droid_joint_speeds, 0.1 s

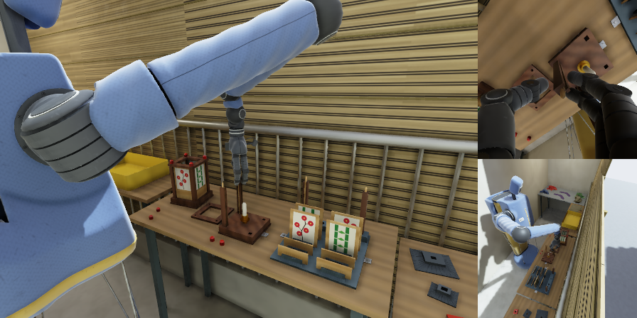R joints 115 21 -118 114 -65 15 -57, 656 -31 180, -3 -3 -100, -54 -84 4, 28, tips 0 -26 176, 15 25 178, -15 25 178. Torso joints 661. Base. Camera -55 -762 595, 67 68 -31, 70 -71 -4

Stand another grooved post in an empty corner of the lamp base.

[0.00, 0.00, 0.00, 0.00, 0.00, 0.00, 0.00, 0.79, 0.000, 0.000, 0.000, 0.000, 0.000, 0.000, 0.000, 0.000, 0.000, 0.000, 0.000, 0.000, 0.00]
